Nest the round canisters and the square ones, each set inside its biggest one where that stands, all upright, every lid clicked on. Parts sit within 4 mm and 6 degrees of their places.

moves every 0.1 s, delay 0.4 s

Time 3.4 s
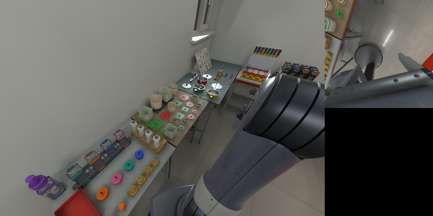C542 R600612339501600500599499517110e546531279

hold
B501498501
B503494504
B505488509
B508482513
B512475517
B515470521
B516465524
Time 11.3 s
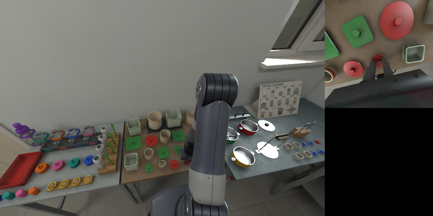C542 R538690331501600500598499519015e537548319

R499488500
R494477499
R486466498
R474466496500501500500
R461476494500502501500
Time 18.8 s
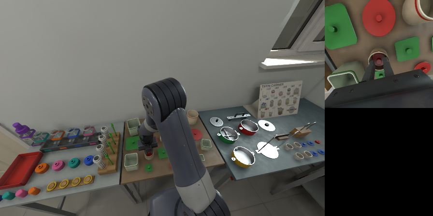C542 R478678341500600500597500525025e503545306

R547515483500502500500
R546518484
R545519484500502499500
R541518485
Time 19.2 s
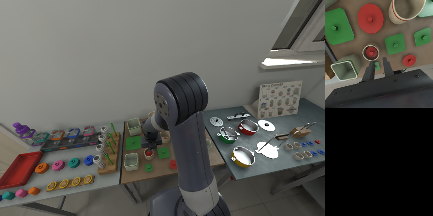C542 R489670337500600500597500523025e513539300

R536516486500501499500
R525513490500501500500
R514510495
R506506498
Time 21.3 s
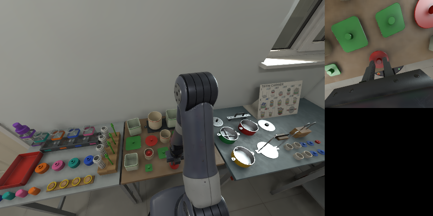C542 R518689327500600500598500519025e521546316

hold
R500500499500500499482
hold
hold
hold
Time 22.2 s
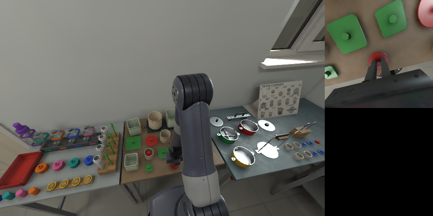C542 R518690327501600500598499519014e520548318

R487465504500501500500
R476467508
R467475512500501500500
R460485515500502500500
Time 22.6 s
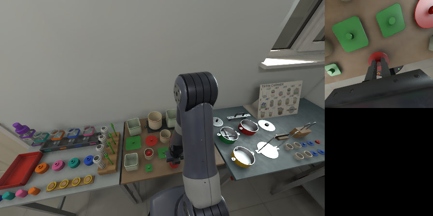C542 R517683327500600500598500519015e521542310

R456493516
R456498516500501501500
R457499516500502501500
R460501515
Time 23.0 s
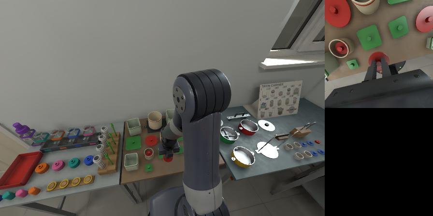C542 R503672332501600500599499517015e517537299

R466502513500501501500
R478504509
R489505504
R496503501
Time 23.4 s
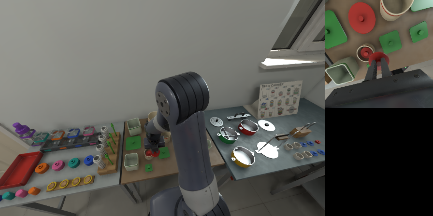C542 R484671339501600500599499515014e508541302

hold
hold
hold
hold
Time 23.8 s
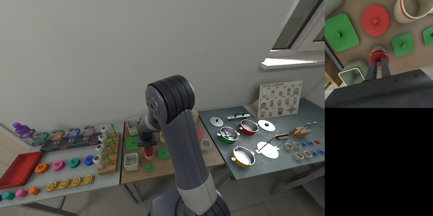C542 R477673342500600500599500514014e504544304

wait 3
R501505499
R502511500
R502512500
R501509500
R501507499500498500500
R500506500500496500500
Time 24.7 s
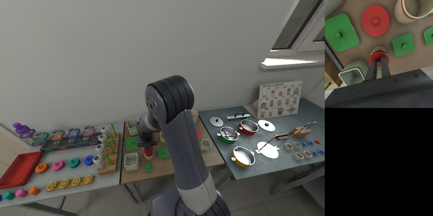C542 R477675342500600500599500514014e503545306

R501505500500494500500
R501508499500492500500
R501511499
R501513499
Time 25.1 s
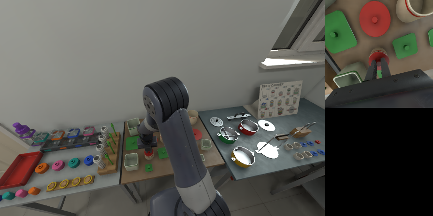C542 R477679342500600500599500516014e501547308

R501514499500499500500
hold
hold
R501509499
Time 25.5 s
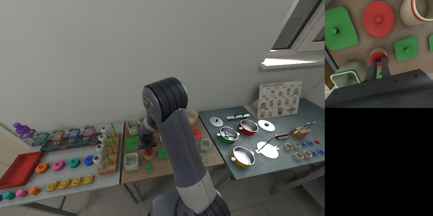C542 R477679342500600500597500523014e501547309

R501505499
R501501499
R501498499499498500500
R501497499499492500500
R501498500500486500500
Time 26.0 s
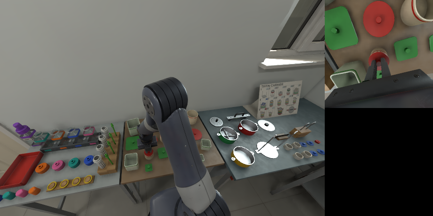C542 R477679342500600501597500524014e501547308

R501500500500486500500
R501501500500489500500
R501502500500493500500
R501503499500495500500
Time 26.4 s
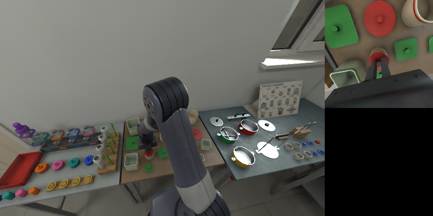C542 R477678342500600500595500532014e502546308

R501504499500493500500
R501507499500492500500
R501509499500495500500
R501512499
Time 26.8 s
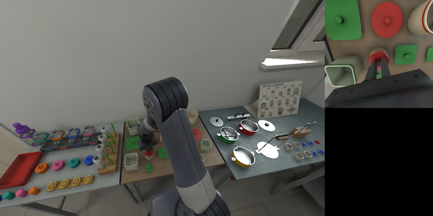C542 R477679342501600500589500546014e501547308

hold
hold
R501504499
R501494499
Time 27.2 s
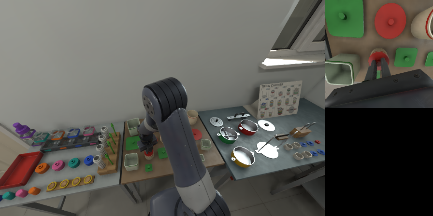C542 R477680342500600501585500553014e501547309

R502476501
R505459504
R512455512
R519461522
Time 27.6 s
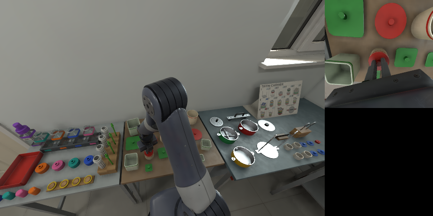C542 R477679342500600500585500553014e502547308

R526473531
R531484536
R533492539
R533497539
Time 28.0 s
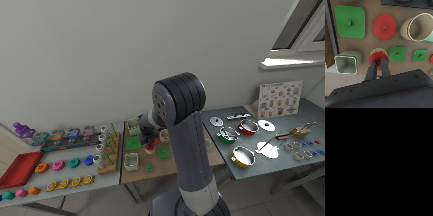C542 R482661347500600500585500553014e511539300

R532500536
R527501530
R519503521
R510505511
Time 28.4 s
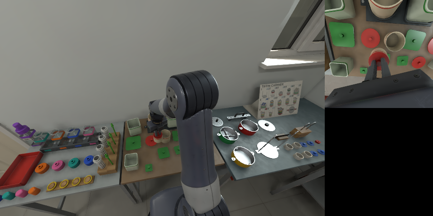C542 R496657364500600500585500553014e517541306

R504503505
R502501501
hold
hold
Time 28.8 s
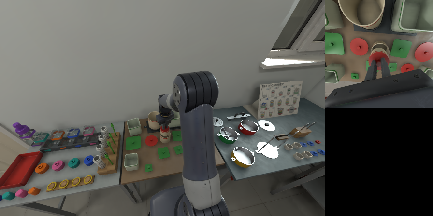C542 R504658374501600500585500553014e520544312

R500499499
hold
R500499499
R499499499
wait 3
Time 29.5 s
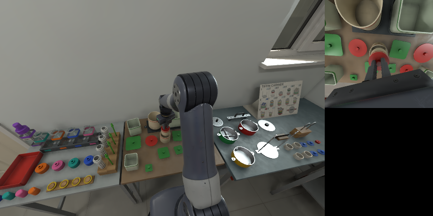C542 R505659374501600500585499553014e520544313

R501505499500500500505
R501511499
R500520500
R500526500
R501527499
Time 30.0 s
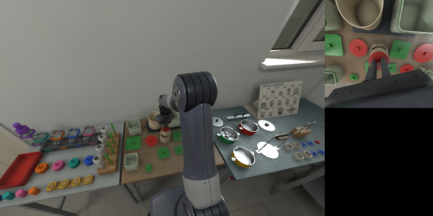C542 R504659374501600500585499553014e520545313

R501524499
R501520499
R501515499
R501510499
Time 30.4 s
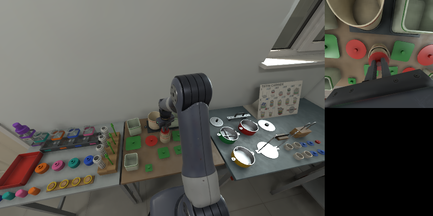C542 R504669374501600500585499553015e518549319

R500505499
R500502499
hold
hold
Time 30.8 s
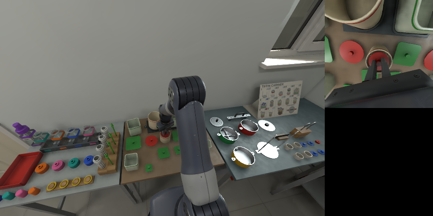C542 R504677374501600500585499553015e517553323

hold
hold
R501499500500500500515
hold
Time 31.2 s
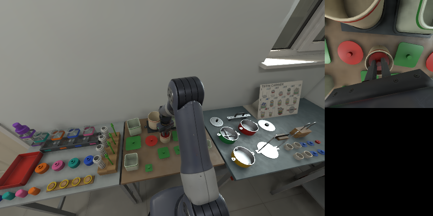C542 R504678374501600500585499553015e517553323

hold
hold
hold
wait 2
R500492499
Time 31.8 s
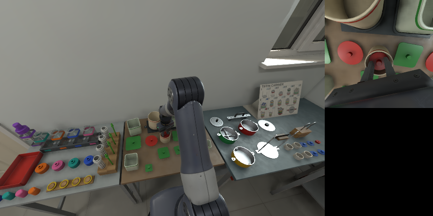C542 R504678374501600500585499553030e517553324

R501483499
R502471499
R505463497500501500500
R516471492500504500500
R529486487500507500500
R536502485500508500500
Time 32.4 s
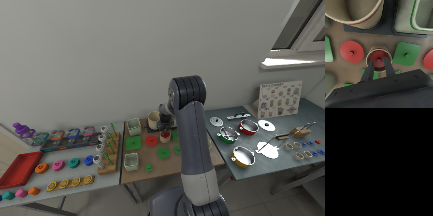C542 R504671374501600500585499553030e518550319

R537512485500508500500
R538516484500508500500
R537515484500508500500
R537515484500508500500
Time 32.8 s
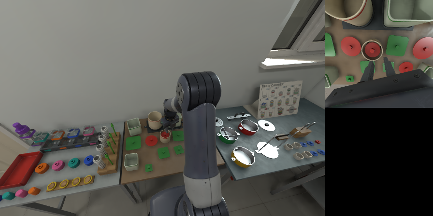C542 R515664370501600500589499545030e524544313

R537516484500508500500
R536516484500508500500
R535515485500508499500
R533516486500508499500
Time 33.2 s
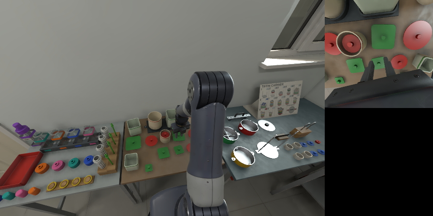C542 R531671363500600500594500534030e532544314

R527517488500506500500
R517515492500504500500
R508511496
hold
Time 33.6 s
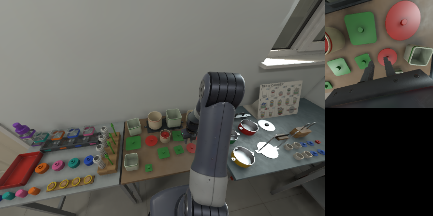C542 R547678357500600500597500522030e541546316

hold
hold
R500507500
R500514500
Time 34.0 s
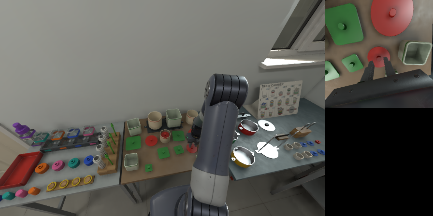C542 R551684355500600500598500519030e544549319

R500515500
R500510500
R500505500
hold
hold
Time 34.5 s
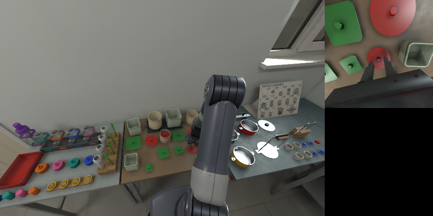C542 R551688355500600500598500519030e545552323

hold
R500499499500500500477
hold
hold
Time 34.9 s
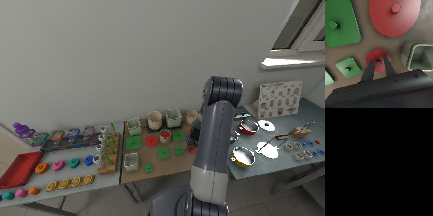C542 R551690355500600500598500519030e545553324

hold
hold
hold
R500496500
R500488500
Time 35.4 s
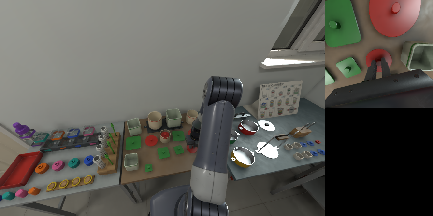C542 R551690355500600500598500519015e545553324

R495475502
R488463505
R477461509
R465467513
R457478517
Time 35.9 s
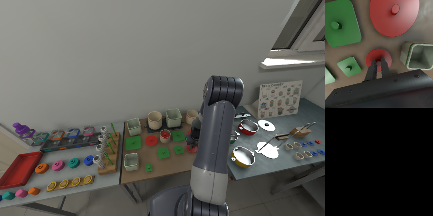C542 R551686355500600500598500519014e544549320

R454487519
R451492520
R451494520
R453494519
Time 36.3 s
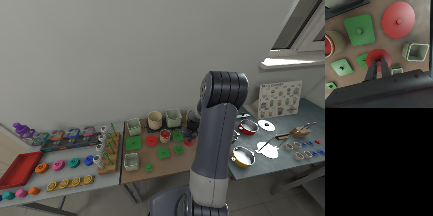C542 R539671360501600500598499519014e535543312

R458496517
R466499514
R479503508
R490503504
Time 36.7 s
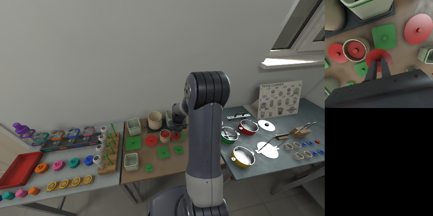C542 R518667369501600500598499519014e524545315

R497502501
hold
hold
hold
